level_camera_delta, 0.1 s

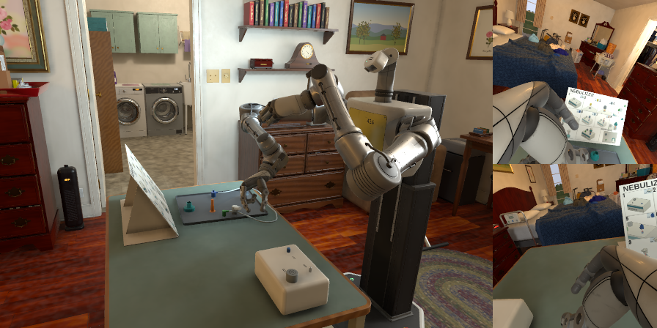R 39 507 1083, 12 70 -70, -98 -1 -17, 18, tips 15 26 134, 17 74 135, 7 47 80, -11 44 71. L 75 217 1186, -43 60 67, 85 1 53, 18, tips 15 -27 134, 17 -74 135, 7 -47 80, -11 -43 71. Base. Camera 658, 1 31 95, 100 -2 0

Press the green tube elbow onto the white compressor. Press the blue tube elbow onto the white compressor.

R480504564504514500503t500498500i499503500m499500501r500500501 L485536516495490496495t500496499i500504499m500501500r500500499 B500500500
